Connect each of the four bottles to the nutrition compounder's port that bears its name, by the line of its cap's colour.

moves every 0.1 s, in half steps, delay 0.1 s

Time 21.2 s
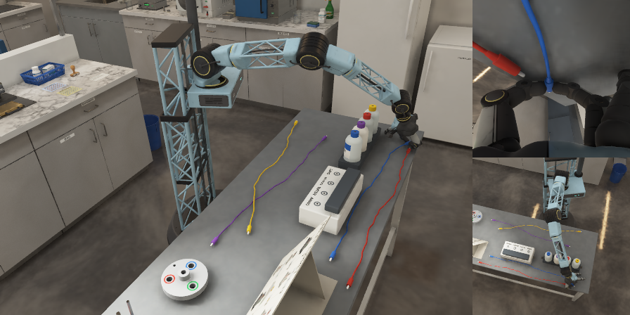C532 R692749662536591523462492592008t500480656i530620660m500512659r470613666e570624646

Rm500492496r500495503
Ri500492506r500496502
R497512501t500507498m500488494r500496502
R497502501t500514493m500477485
R496486498t500521488i500492506m500467474r500496502
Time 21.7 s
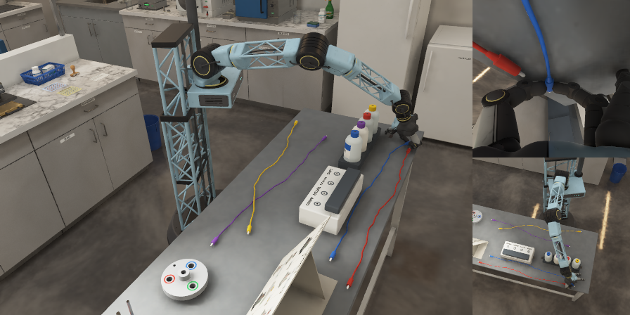C532 R692749662535591523463491592008t500481656i530618662m500512660r470605671e570624646

R492458489t500522486i500492506m500466472r500495503
R484430478t500524485i500492505m500464470r500494503
R475412465t500521488i500492505m500467475r500494503
R468410457t500518490i500492505m500471479r500495502
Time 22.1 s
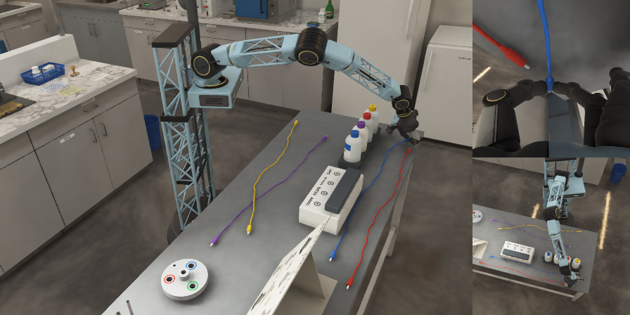C532 R689738659536590523463492592007t500482657i530609669m500512661r470600674e565612642

R463408454497496501500t500516490i500492505m500471479r500495502
R461408458494494504500t500519488i500491504m500468476
R459408466487488504500t500521486i500493504m500465472
R457410474479482507500t500523484i500494503m500463468
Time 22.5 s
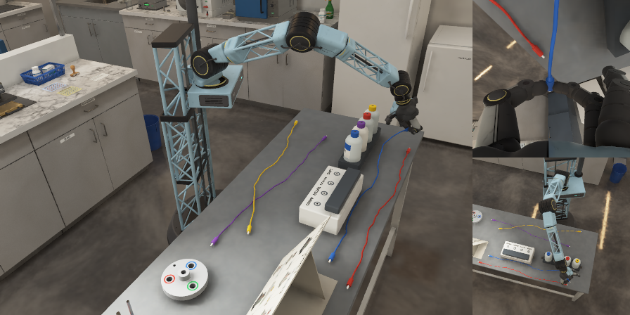C532 R681718649535591520460495591007t500482658i530598675m500512661r470595676e555595639

R459414479473478509500
R461420485471476508500
R462426486470476510500
R462426486470476510500
